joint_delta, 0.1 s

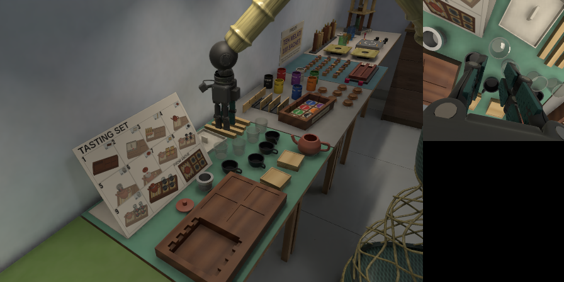R joints 139 -1 11 95 -10 -45 36, 786 -112 917, -1 0 -100, -34 -94 0, 31. Torso joints 551. Camera 679 811 1460, 14 -82 -56, -99 -14 -4

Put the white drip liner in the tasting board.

R457514469449505499516500
